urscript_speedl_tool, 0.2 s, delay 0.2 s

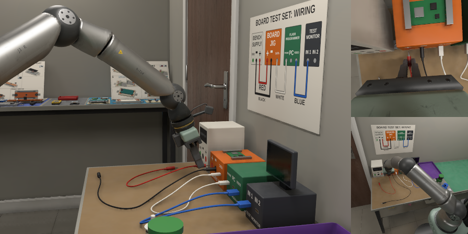R 73 313 1054, 37 93 7, 18 0 -98, 10. Camera 365, 0 16 99, 100 0 0

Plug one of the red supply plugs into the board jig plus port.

speedl(in_tool([0.017, 0.003, 0.008, -0.01, 0.04, 0.00]), a=5)
rq_move(255)
